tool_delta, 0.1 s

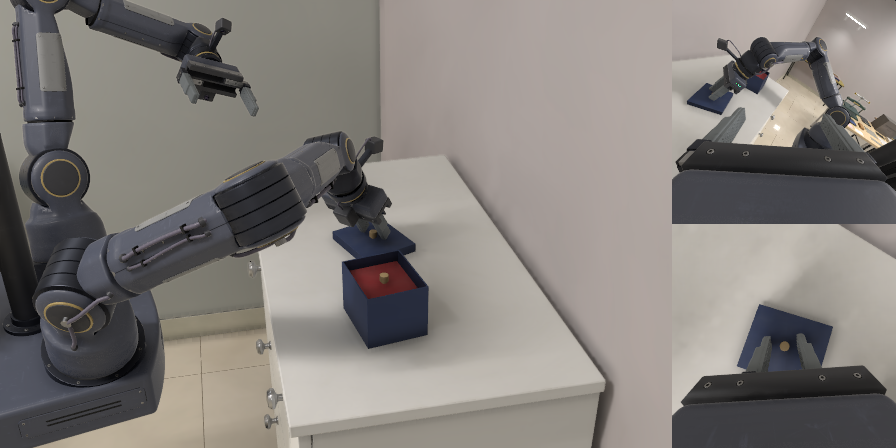R 42 722 1286, 33 85 42, 79 0 -61, 36. L -225 518 1413, 36 23 -91, -82 -40 -42, 110. Base. Camera 757, -2 48 88, 100 4 0

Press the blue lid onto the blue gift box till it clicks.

R500500500500500500464 L500500500500500500500 B500500500
